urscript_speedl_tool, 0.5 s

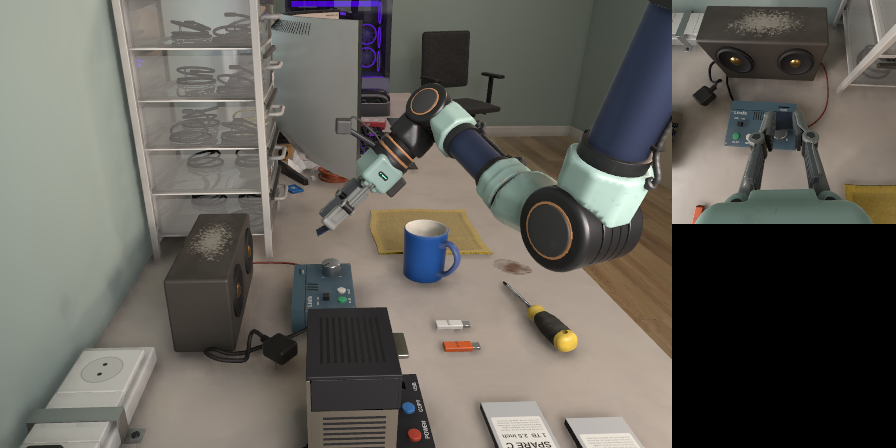R -8 332 784, -70 71 -9, -13 0 99, 23. Base. Camera 477, 0 40 91, 100 0 0

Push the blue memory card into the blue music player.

speedl(in_tool([0.000, 0.000, 0.000, 0.00, 0.00, 0.00]), a=5)
rq_move(255)
set_base([0.000, 0.014, 0.006])
